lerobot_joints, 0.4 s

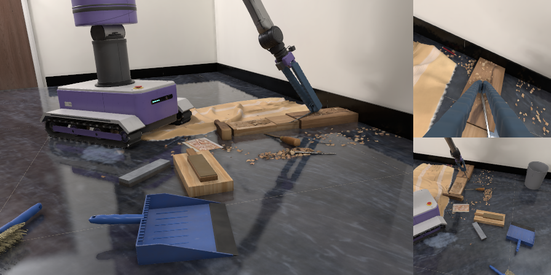R joints -25 112 42 125 10 -160, 874 463 77, 42 36 -83, 83 -52 19, 0. Torso joints 24. Camera 1318 -1278 472, -51 81 -29, 86 51 -6
{"j1.pos": -25.1, "j2.pos": 111.9, "j3.pos": 41.7, "j4.pos": 125.3, "j5.pos": 10.5, "j6.pos": -159.6, "grip.pos": 0, "t1.pos": 23.7}

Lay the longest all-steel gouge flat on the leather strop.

{"j1.pos": -27.0, "j2.pos": 110.2, "j3.pos": 42.8, "j4.pos": 126.7, "j5.pos": 2.3, "j6.pos": -153.6, "grip.pos": 0, "t1.pos": 23.7}
